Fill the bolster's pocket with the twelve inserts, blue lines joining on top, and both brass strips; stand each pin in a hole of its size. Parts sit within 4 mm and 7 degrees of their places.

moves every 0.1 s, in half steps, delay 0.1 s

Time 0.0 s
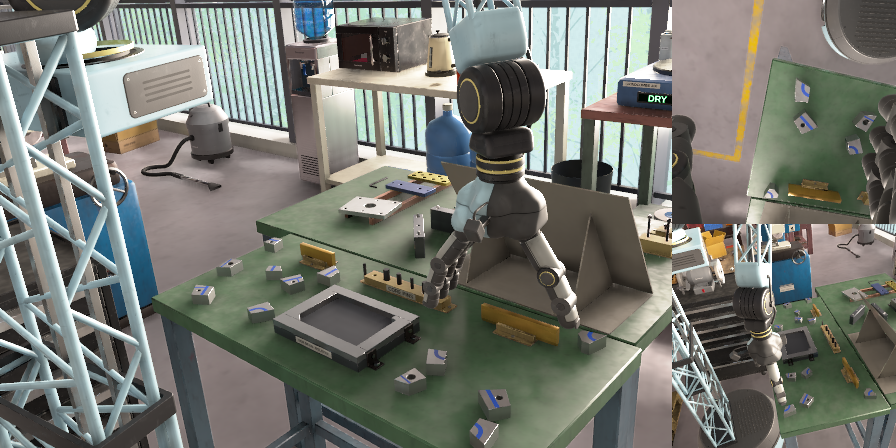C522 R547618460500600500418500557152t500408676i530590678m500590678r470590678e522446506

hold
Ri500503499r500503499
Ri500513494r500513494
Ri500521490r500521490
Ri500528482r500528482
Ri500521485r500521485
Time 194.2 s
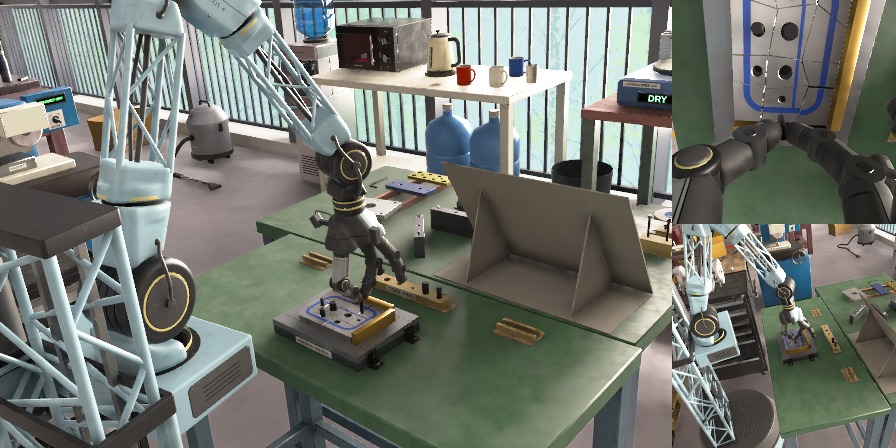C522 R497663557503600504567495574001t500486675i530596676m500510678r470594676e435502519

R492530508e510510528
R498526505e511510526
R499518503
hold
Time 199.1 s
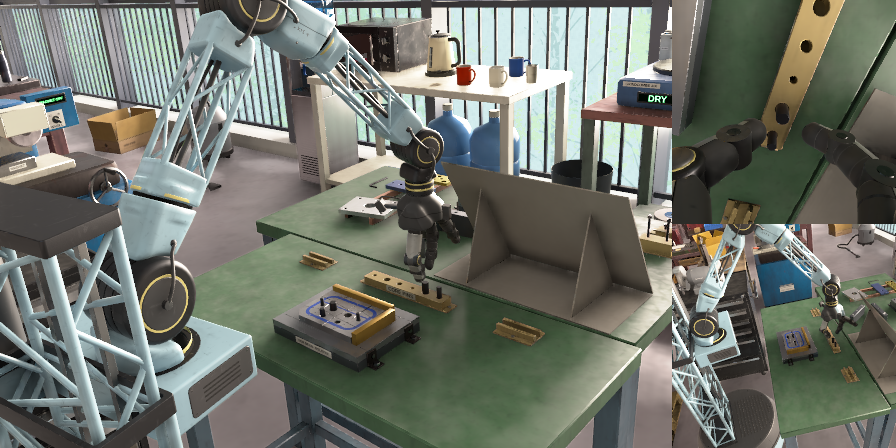C522 R533671593501600504546496589031t500472676i530621660m500526678r470624657e461521548

R500532500
R500536500t500502500
R502528499t500505500m500496500
R502516499
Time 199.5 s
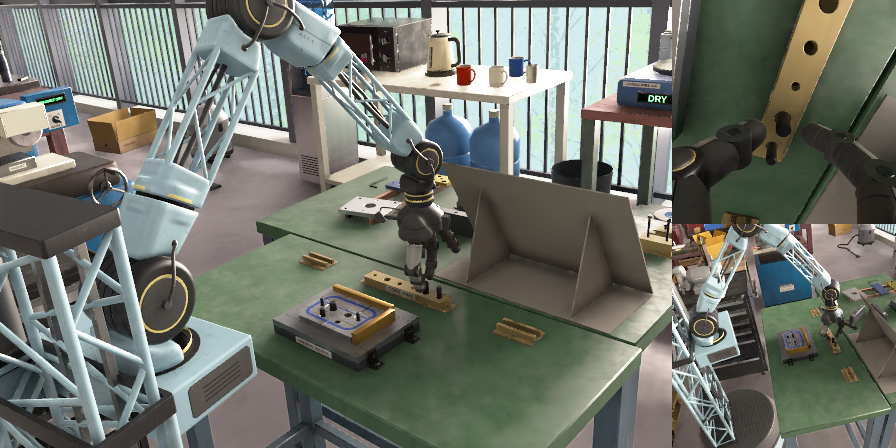C522 R533678593502600503546496589028t500473676i530620661m500525678r470624658e464524551

Rt500505500m500496500
Rt500505500m500496500
R500500500t500505500m500496500
Rt500505500m500496500
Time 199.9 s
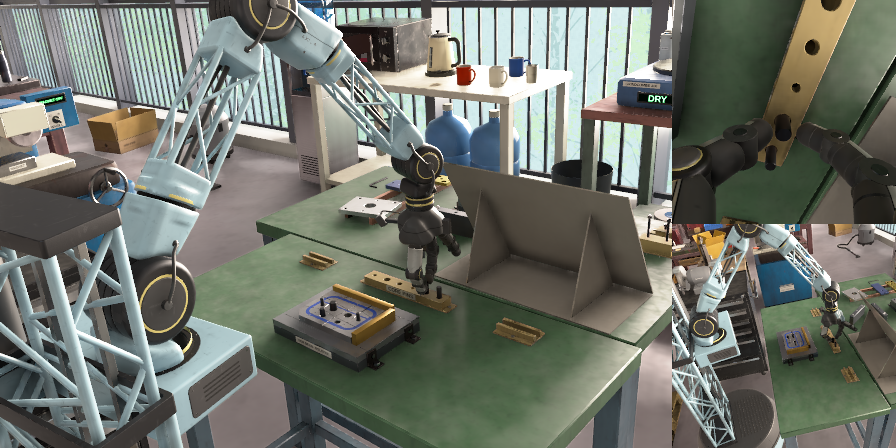C522 R533678593502600504546496589018t500479676i530620661m500520678r470624657e464525551

Rt500505500m500496500
Rt500505500m500496500
Rt500501500m500496500
Rt500505498i500503497m500493497r500499501
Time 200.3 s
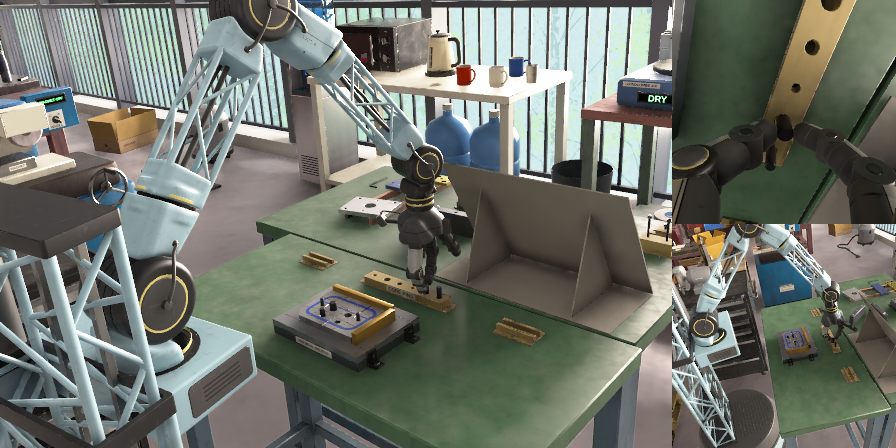C522 R533678593502600504546496589012t500482676i530620661m500518678r470624657e464525551

Rt500510496i500499500m500485494r500494505
Rt500515493i500496503m500479490r500493506
Ri500494505m500480491r500492506
Rt500514494i500495504m500479491r500492506
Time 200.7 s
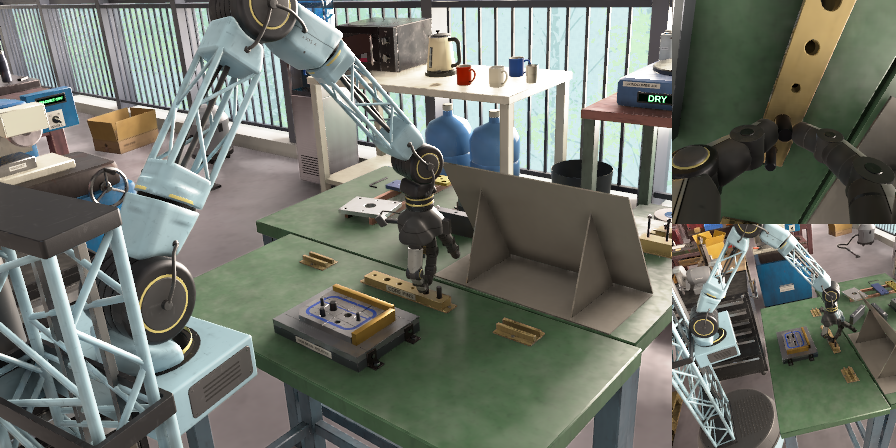C522 R533678593502600504546496589009t500484675i530613667m500516677r470618663e465525551

Ri500496502r500492506
Ri500497502r500492505
Rr500492505
R500498500i500494503r500492505
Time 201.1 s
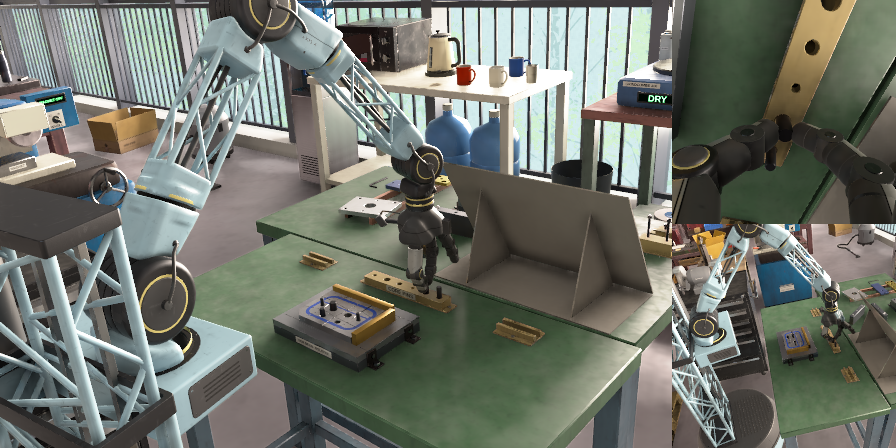C522 R533678593502600504546496589009t500484675i530609669m500516677r470608669e465525551

R500488500i500496503r500492505
R500476500i500496502r500492505
R500456500i500496502r500494503
R500438500i500501499
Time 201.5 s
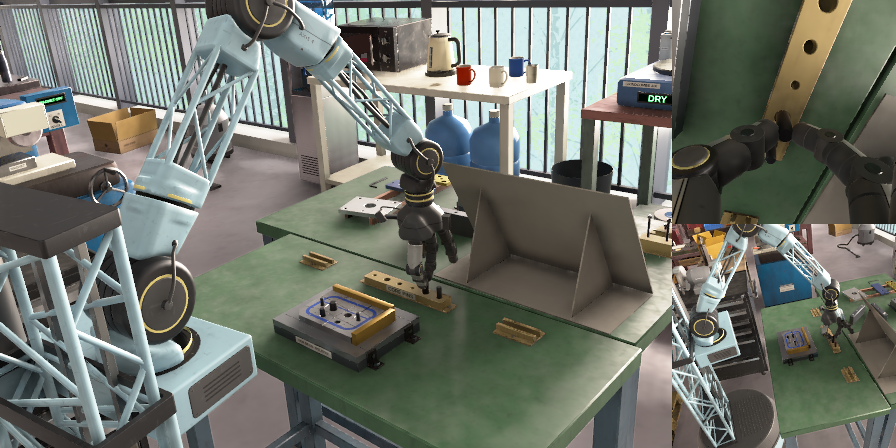C522 R533673593502600504546496589009t500484675i530602674m500516677r470599675e462522549

R499432498
R497438497498502501500r500498501
R488458492
R473478481500502500500
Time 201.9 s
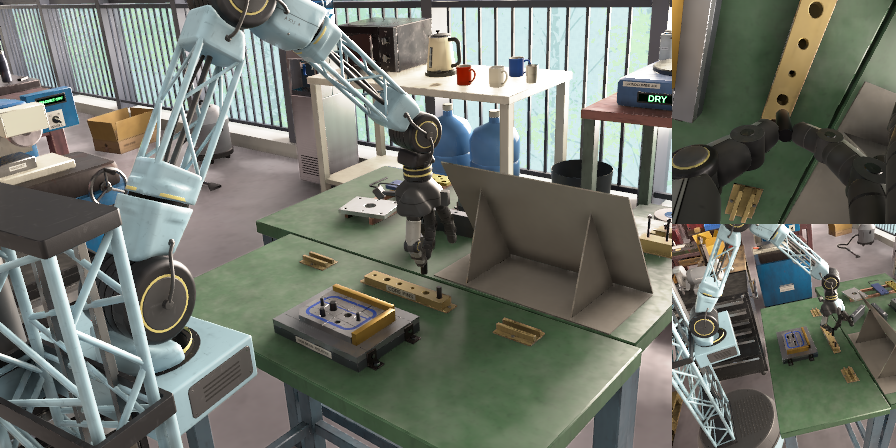C522 R532660592502600503546496588009t500484675i530602674m500516677r470597676e456517544

R453492465500504500500
R434498451500506500500
R417500441500508500500
R407498433501508502500
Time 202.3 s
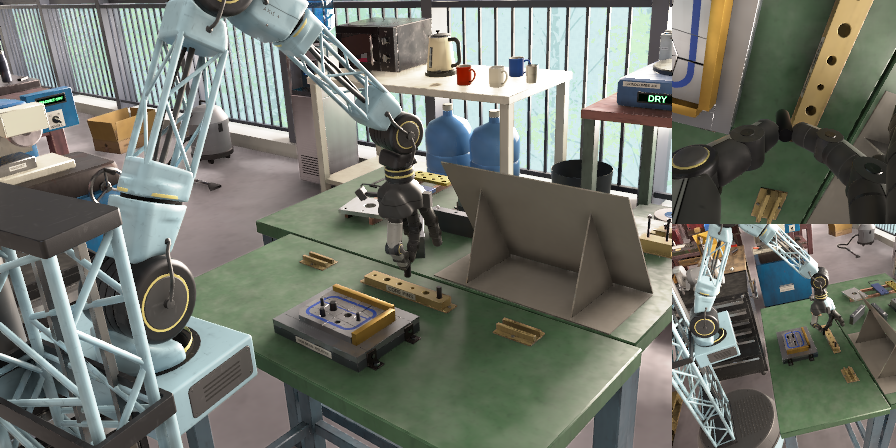C522 R519660582503600504550496586009t500484675i530602674m500516677r470596676e448510535

R404502430499508503500
R406506431498508501500
R419510441498508501500
R434512451499506503500
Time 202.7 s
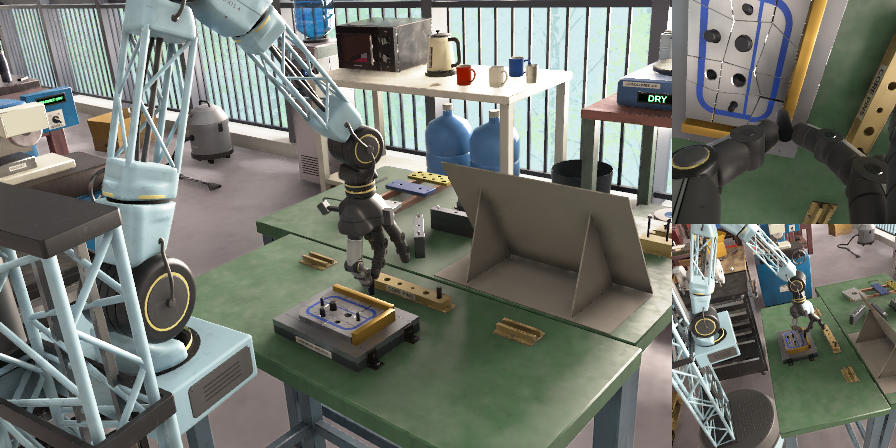C522 R499661567503600504555495583009t500484675i530602674m500516677r470596676e437503523

R456510466499504503500
R473506481
R488502492
hold
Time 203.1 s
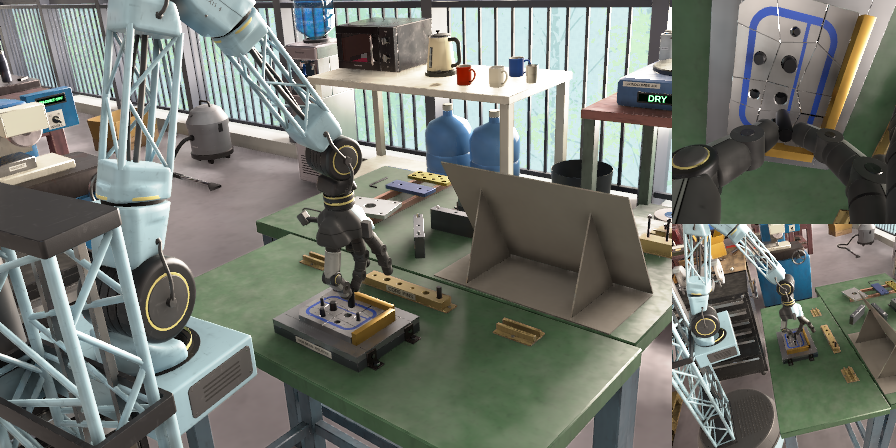C522 R492662562502600503557496582009t500484675i530602674m500516677r470596676e434501519

R500500500
hold
hold
hold
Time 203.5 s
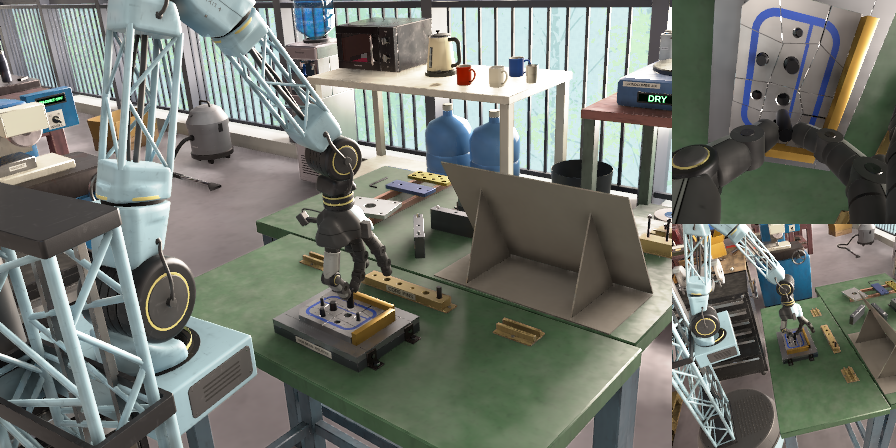C522 R492662562502600503557496582009t500484675i530602674m500516677r470596676e434502519

R493504505501502497500
R488510507503502497500
R490522506503500497500
R495530504
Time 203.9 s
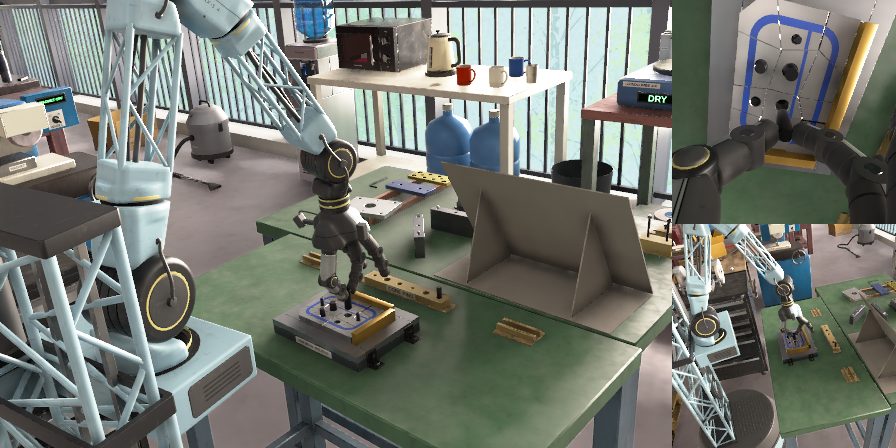C522 R490665563504600505557494582009t500484675i530602674m500516677r470596676e434502521

R498524501
R500514500
R499506498
hold
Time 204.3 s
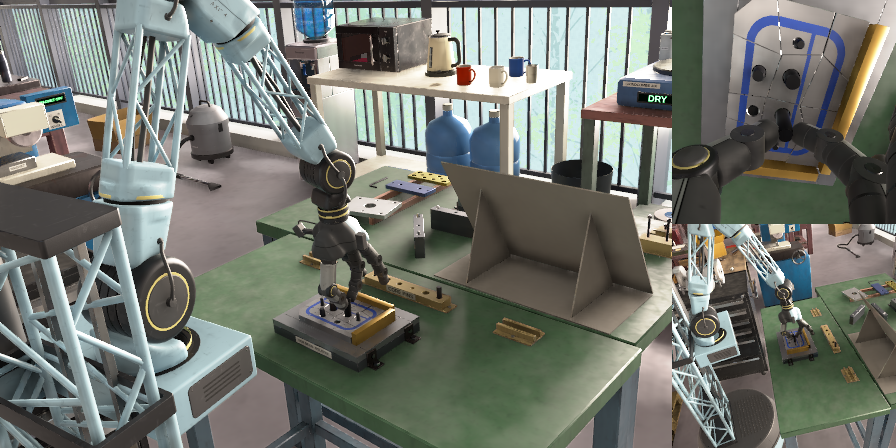C522 R490669563504600505557494582009t500484675i530602674m500516677r470596676e436503524

hold
hold
R500508500
R500518500
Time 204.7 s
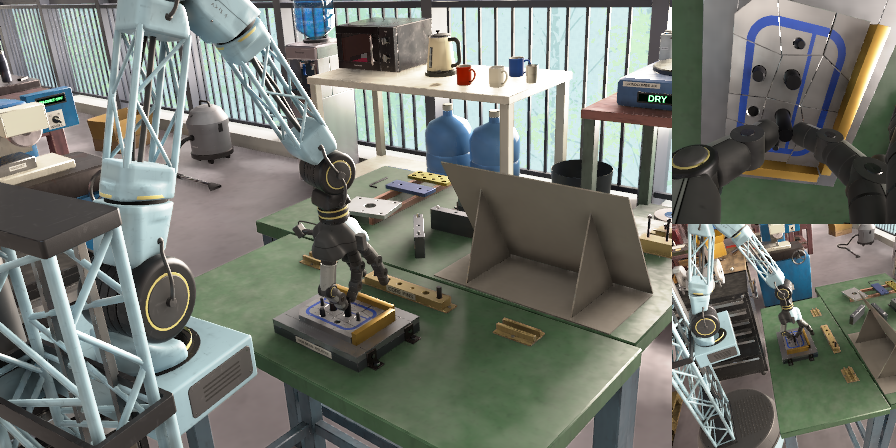C522 R490670563504600505557494582009t500484675i530602674m500516677r470596676e437503524

R500520500
R500518500
R500510500
hold
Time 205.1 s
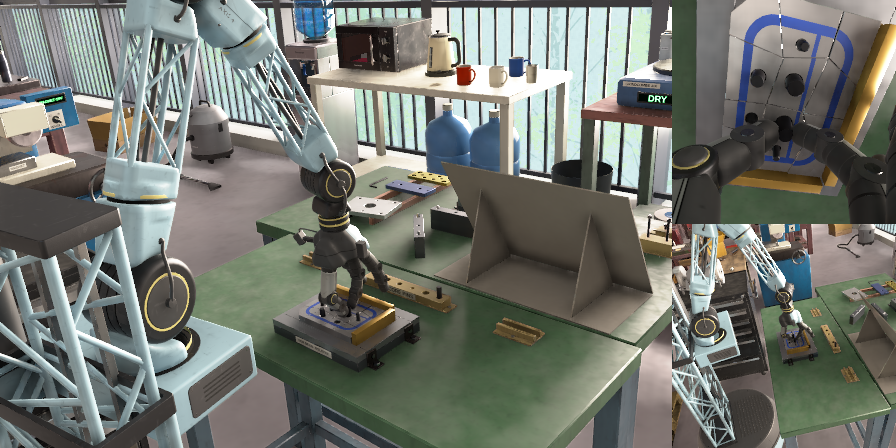C522 R490673563504600505557494582009t500484675i530602674m500516677r470596676e439505527

R500500500
hold
Rt500510496i500504497m500484493
Rt500503499i500502499m500494498
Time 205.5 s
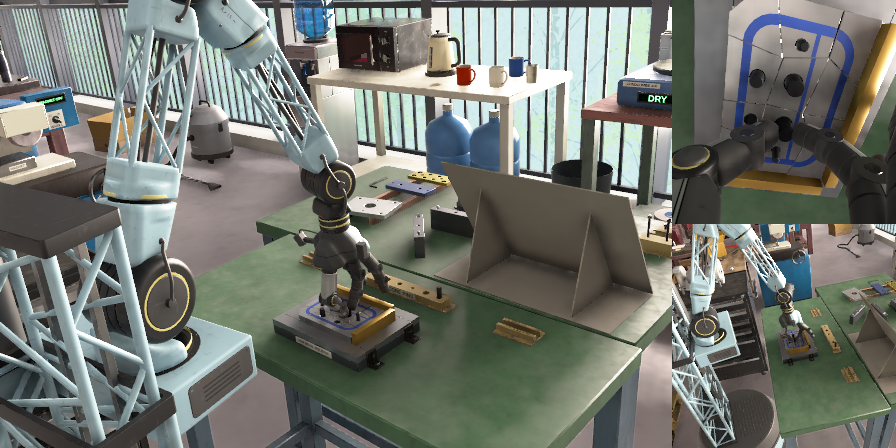C522 R490674563504600505557494582009t500484675i530602674m500516677r470596676e439505527

Rt500499500i500501500m500501500
hold
Rt500499500
Ri500499500m500500499
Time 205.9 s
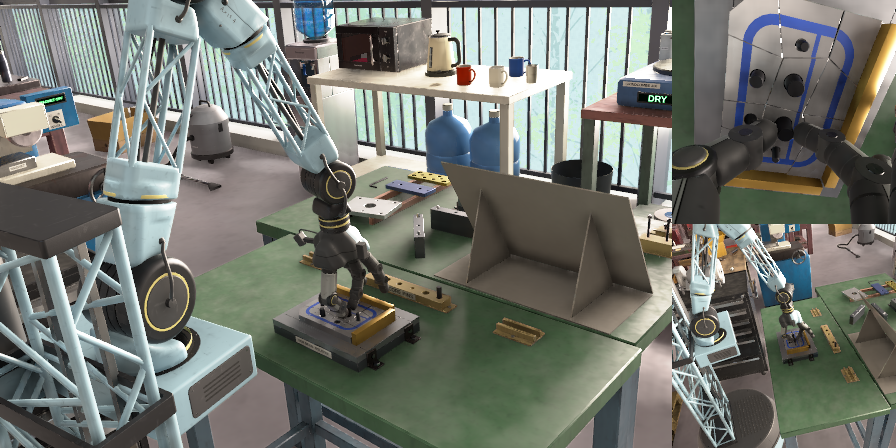C522 R490673563504600505557494582013t500482676i530603674m500518678r470596676e439505527

Rt500496500i500504498m500503500r500505497
Rt500495500i500503498
Ri500505498m500503500
Ri500509494m500501500r500511494
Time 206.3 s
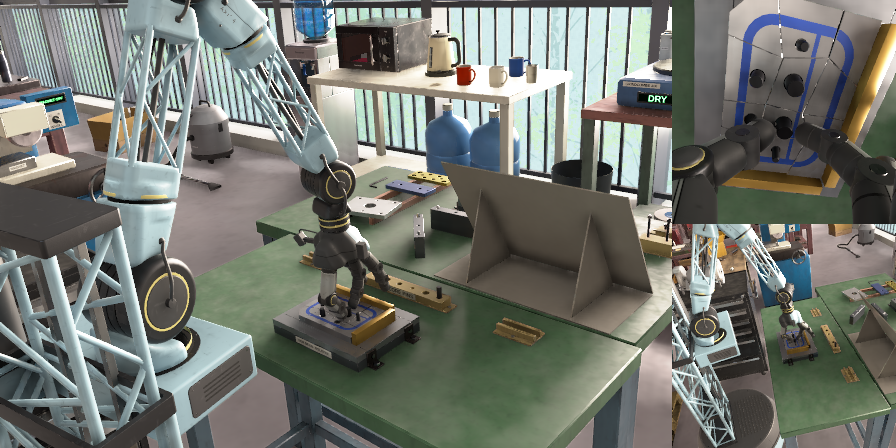C522 R490673563504600505557494582019t500478676i530606672m500521678r470600674e439505527

Ri500512491r500517490
R500496500i500507495r500518488
R503490501i500512490r500513490
R508474503500498500500i500511491
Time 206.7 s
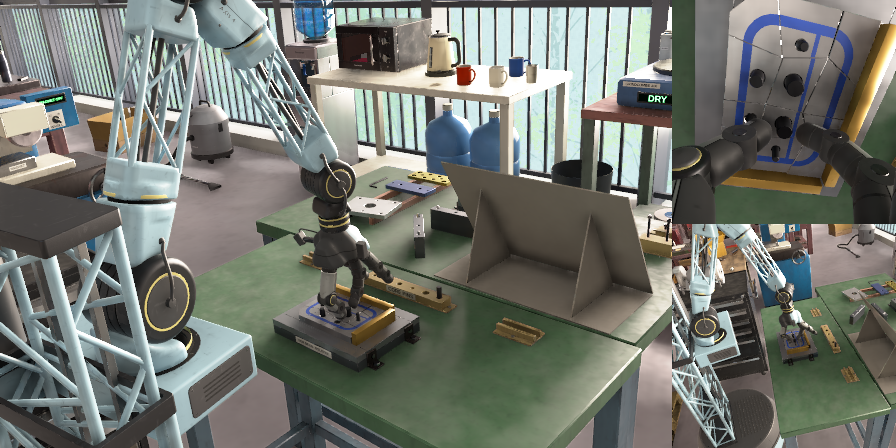C522 R490672563504600505557494582021t500477676i530613667m500521678r470617664e439504526

R521460509500494500500t500498500m500502500r500509492
R544464518500486500500t500497500i500508493m500503500e499500498
R571478531500480500500t500497500i500508493
R596492543498472501500i500505496r500505496
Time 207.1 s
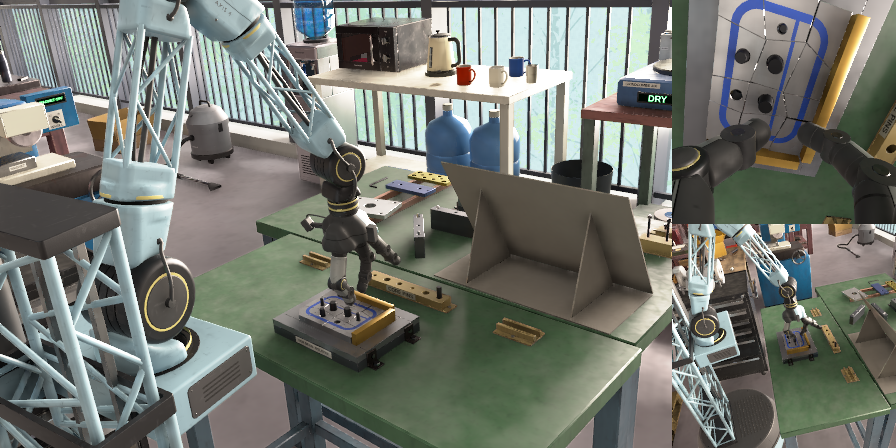C522 R500665568504600505549493587025t500475676i530620662m500523678r470622659e439504526

R613498548498466501500i500505496
R622504553499464503500r500502498
R621510551498464501500
R608518546500468500500i500502498
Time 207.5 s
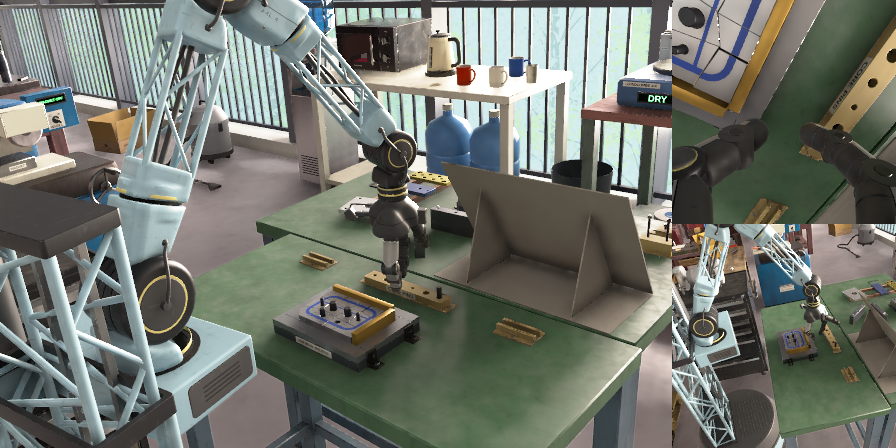C522 R525666579501600504524496597027t500474676i530623659m500524678r470625657e456513536

R588522539502474499500i500502498
R562518529501482497500
R537512515501490497500
R515504509i500503497
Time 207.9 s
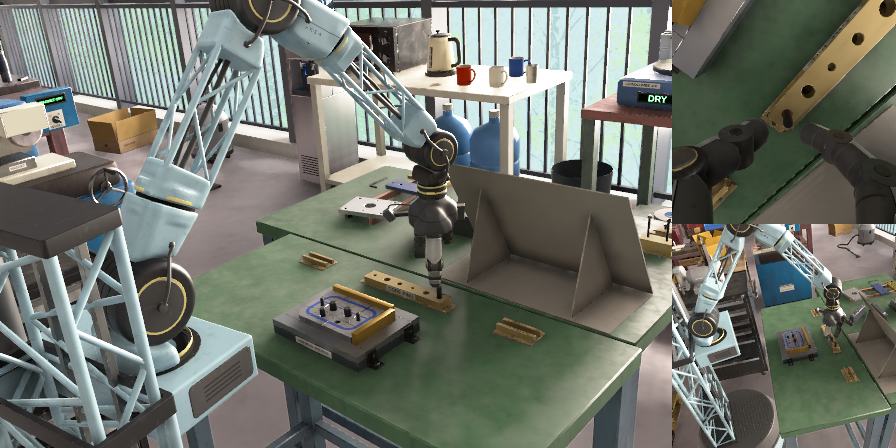C522 R539670586500600504509496599027t500474676i530623659m500524678r470625657e468521541

hold
R500500500500500500500
hold
hold
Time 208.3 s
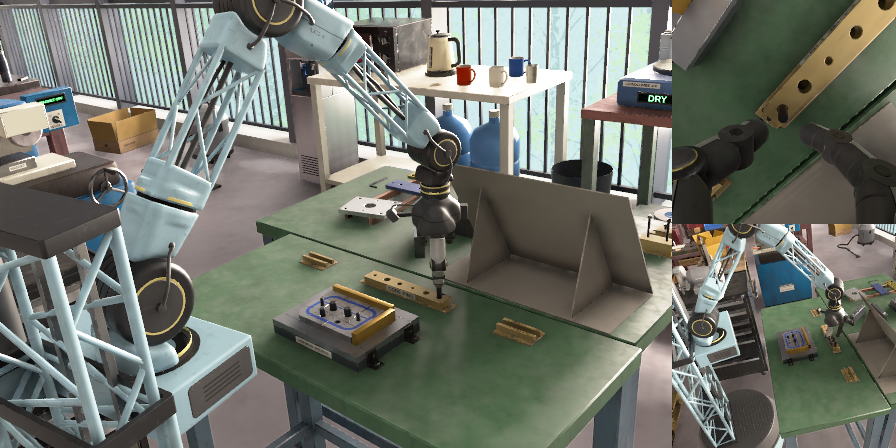C522 R540670586500600504509496600027t500474676i530623659m500524678r470625657e468521541

R500510500i500502498m500499500
R501520502502498499500i500503497
R501532502
R500536500t500502500i500503497
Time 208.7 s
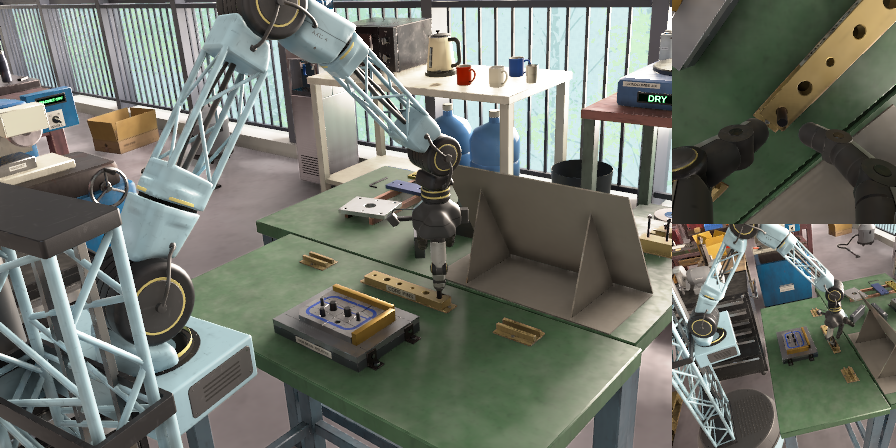C522 R540674587500600505508495600026t500474676i530622659m500523678r470625657e470523542

R498528501t500505500m500496501
R498516501
Rt500505500i500503497m500496500
Rt500505500m500494500
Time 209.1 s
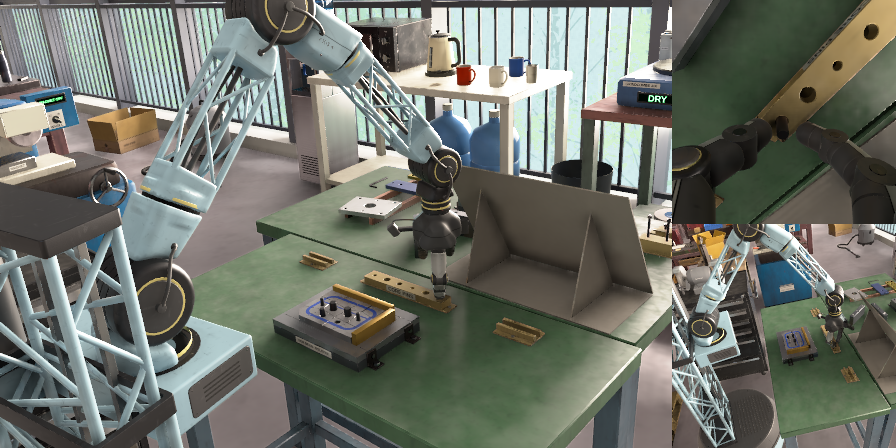C522 R540678587500600505508495600018t500478676i530621660m500520678r470625657e472525544

R500500500t500505500m500494500
Rt500505500
Rt500505500m500494500
Rt500502500m500494500
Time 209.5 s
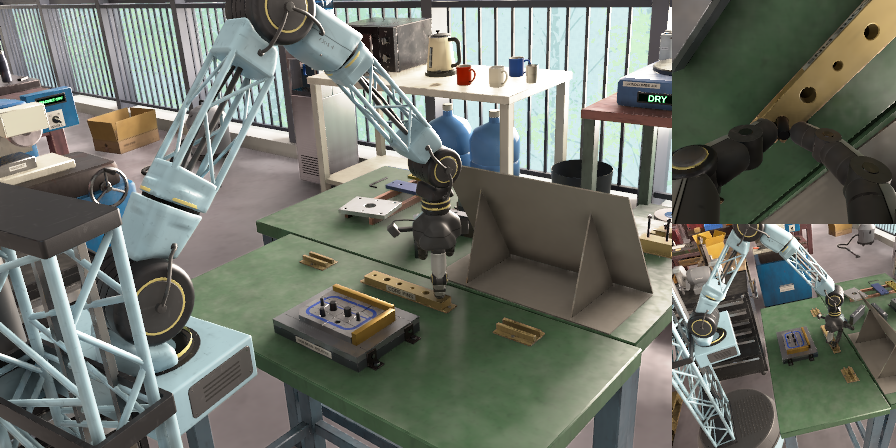C522 R540678587500600505508495600009t500483676i530621660m500515679r470625657e472525544

Rt500504498i500503497m500491496r500498502
Rt500509495i500499501m500484492r500493506
R500498500t500515493i500495504m500478488
R500488500i500493506m500480490r500493506
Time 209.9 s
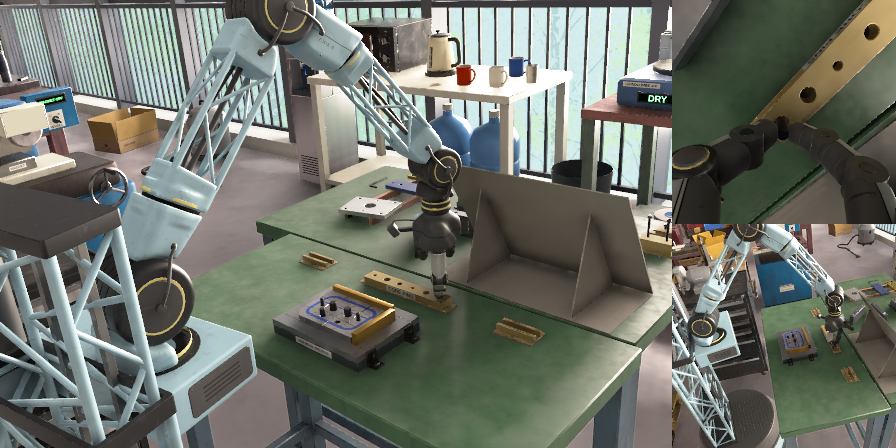C522 R540678587500600505508495600005t500484675i530619662m500512678r470620661e472525543

R500476500i500492506m500479490r500492506
R500454500i500493505r500492506e474480494
R499436498i500495504r500492506e464474487
R499426498i500498501r500492505e466470480
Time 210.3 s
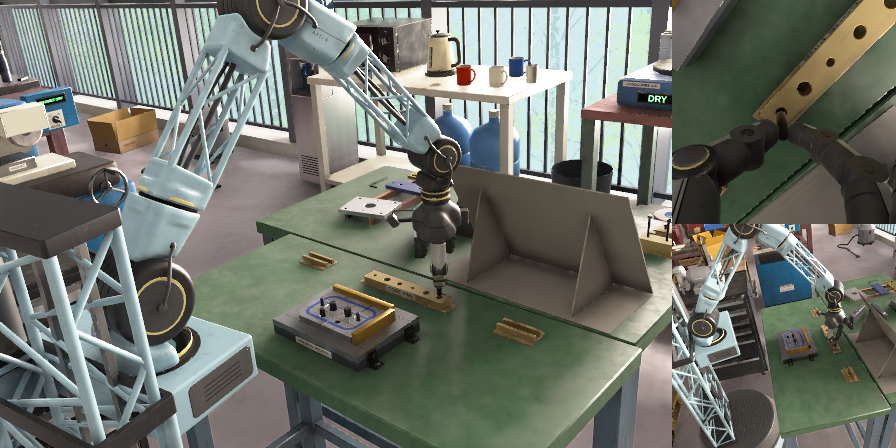C522 R540671587500600505508495600005t500484675i530609670m500512678r470613667e469522542

R501428497r500492505e468472476
R502440499e475480482
R498458501i500497502r500495503e481486486
R495478498i500495503r500495502e487490490
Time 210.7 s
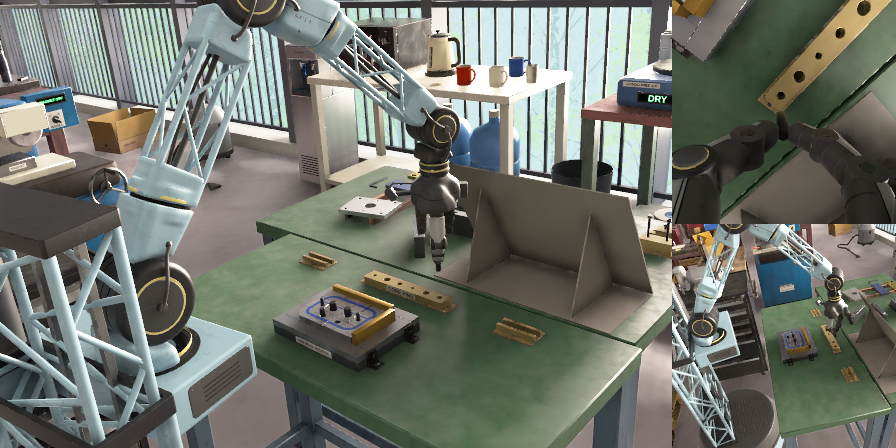C522 R540656587500600505508495600005t500484675i530608670m500512678r470604672e461516537

R486492493500498500500e490492491
R469498483500496500500i500498501r500497501e480484484
R448500474500492500500i500498501r500495502e470476476
R423500461498488501500
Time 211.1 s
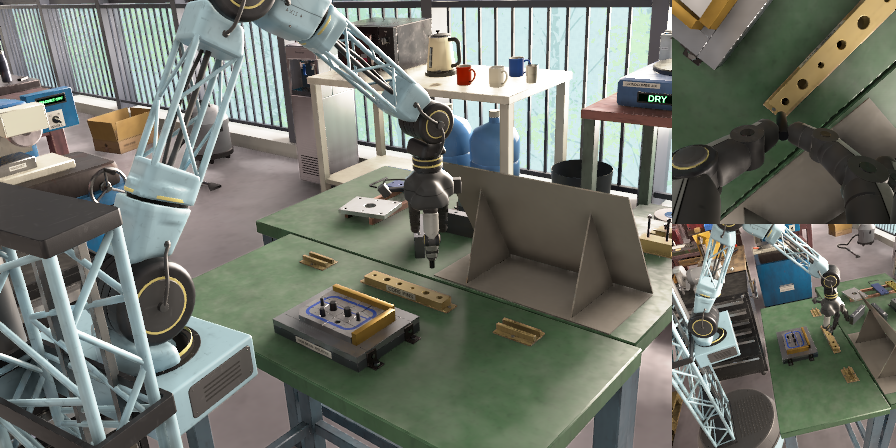C522 R533655583500600505505495600005t500484675i530603673m500512678r470599674e457512533

R406500450498486501500
R395500444500486500500i500498501r500498501
R392500443500486500500
R393508445498486501500
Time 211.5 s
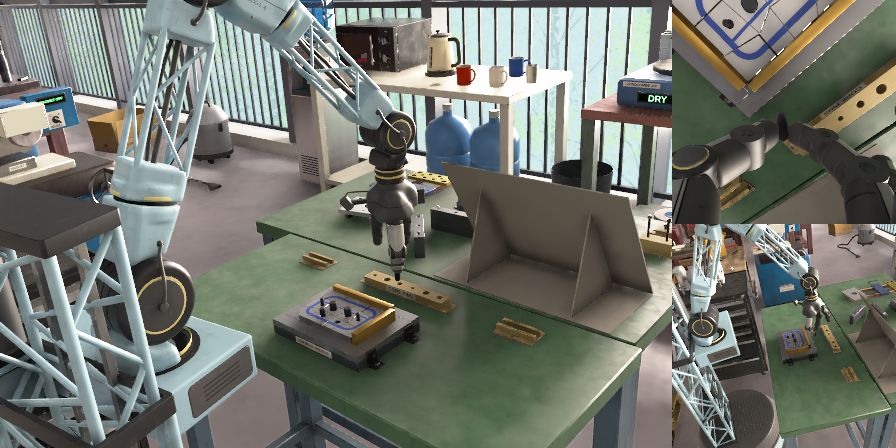C522 R511655571501600505494495600005t500484675i530601674m500512678r470595676e444504522

R393516447499484503500
R409526453499486503500i500498501
R427530461498490501500
R451526475498494501500
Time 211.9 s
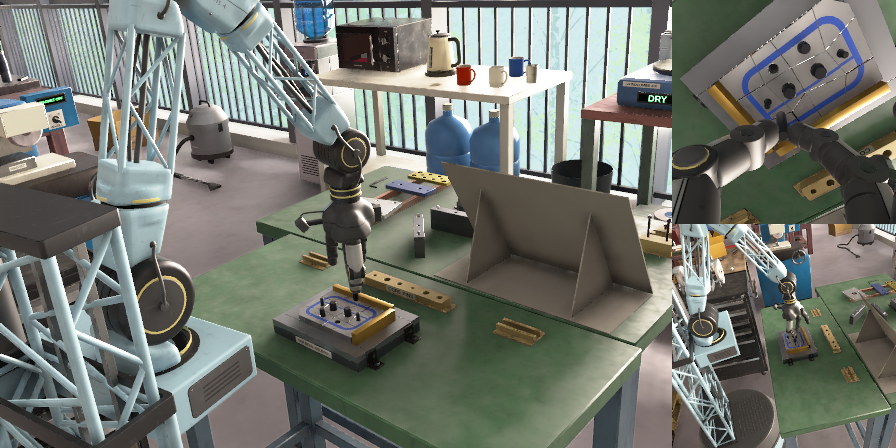C522 R492660560500600505484496599005t500484675i530600674m500512678r470595676e435500514

R470516484501496502500
R486508493
hold
hold
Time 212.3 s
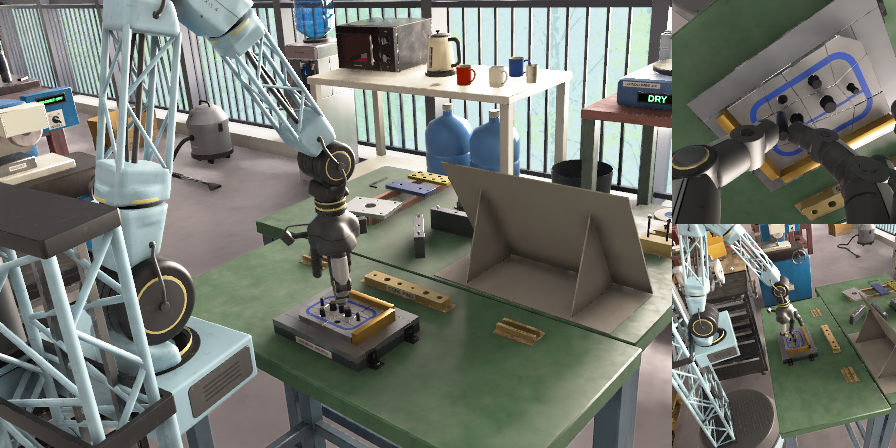C522 R487663558500600505482495598005t500484675i530599675m500512678r470595676e434500513

hold
R494502500497500499500
R487508501496500500500
R487520501
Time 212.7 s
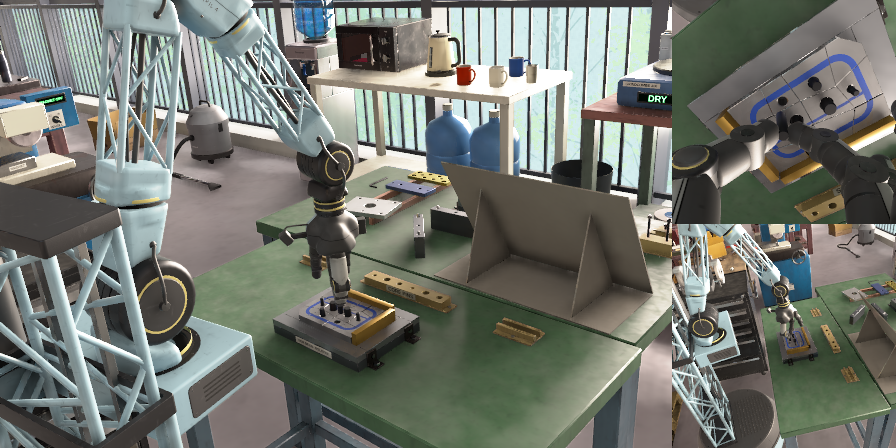C522 R486663558500600503482497598005t500484675i530599675m500512678r470595676e434500514

R491528499
R496524500
R498514501499500498500
R499506498
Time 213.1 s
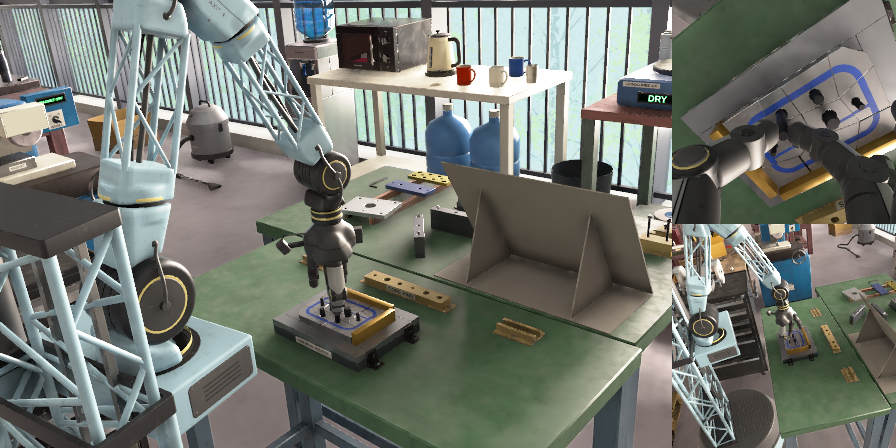C522 R485668558500600502482498598005t500484675i530599675m500512678r470595676e437502517

hold
hold
hold
R500504500
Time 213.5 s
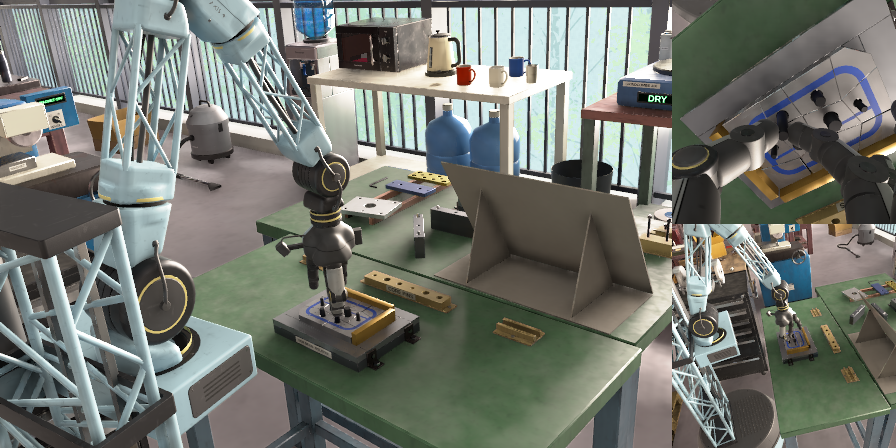C522 R485669558500600502482498598005t500484675i530599675m500512678r470595676e437502517

R500508500
R500516500
R500520500
R500516500
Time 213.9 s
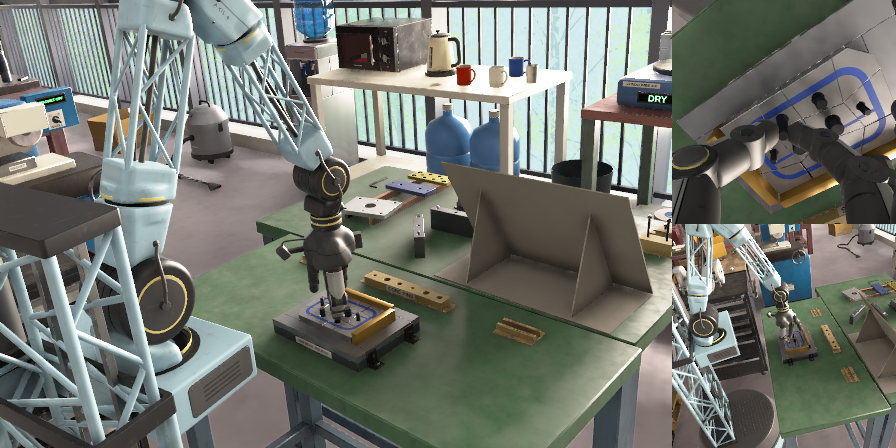C522 R485672558500600502482498598005t500484675i530599675m500512678r470595676e440503520

R500510500
hold
R500502500
hold
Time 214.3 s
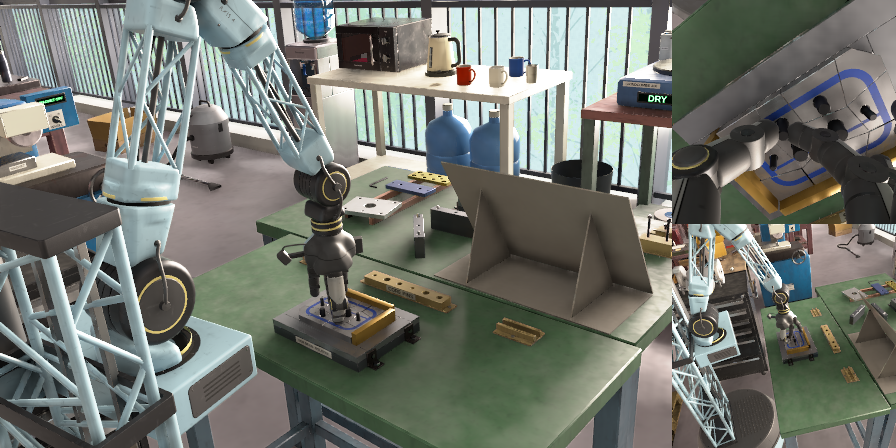C522 R485673558500600502482498598005t500484675i530599675m500512678r470595676e441503521

hold
Rt500511496i500499500m500484493
Rt500504499m500495498
Rt500499500i500501500m500501500
Ri500501500
Rt500499500
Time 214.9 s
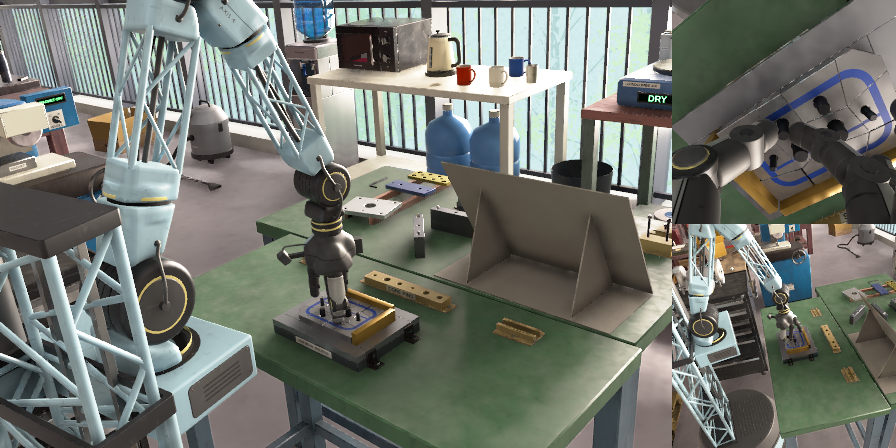C522 R485673558500600502482498598008t500483676i530600675m500514678r470595676e441503521

Rt500499500m500500499
Rt500497499m500502499
Rt500496499m500503499
Rm500503500
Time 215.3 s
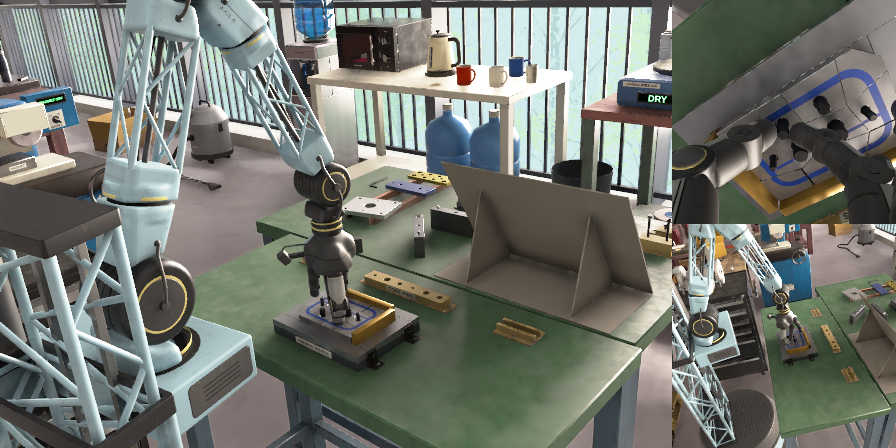C522 R485673558500600502482498598012t500480675i530600675m500516677r470595676e441503521

Rt500498500i500510494m500503500r500512494
Rt500500501i500514491m500502501r500517491
Ri500514491r500517490
R500496500i500513490r500516489
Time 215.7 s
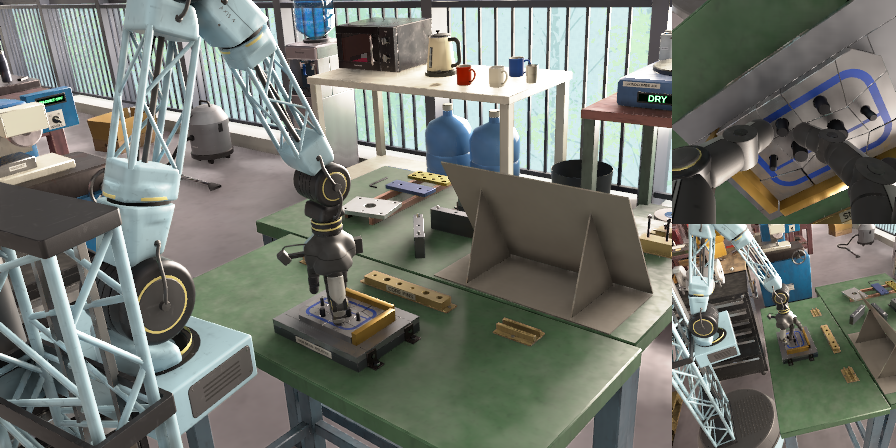C522 R485673558500600502482498598017t500479676i530611668m500519678r470609669e441503521

R500484500i500513490r500514489
R500472500t500498500m500502500r500511491
R499454498t500495500i500507495m500505500
R500440500t500491500m500509500r500503497
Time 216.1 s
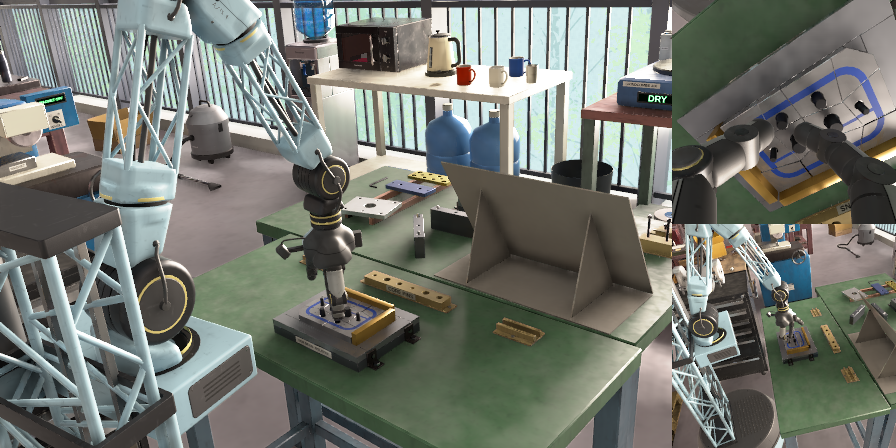C522 R485667558500600503482498598020t500478676i530624658m500520678r470623658e436501516

R496432500t500489500m500511500r500502499
R490432498498500501500t500488500i500501499m500512500
R483436496496500502500t500490500m500509500
R480442498496500502500
